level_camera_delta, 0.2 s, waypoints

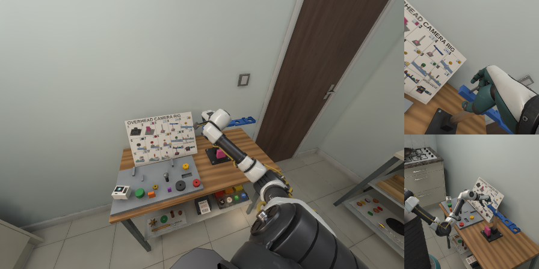R 30 428 644, -2 91 41, -34 -39 86, 34, tips 15 13 124, 15 81 125, 6 44 74, -10 40 66, -21 39 59. Base. Head -41 36. Camera 710, 1 61 79, 100 -2 0

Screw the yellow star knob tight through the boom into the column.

R461526471499499501501t500500500i500500500m500500500r500500499l500500500 B500500500 E500500
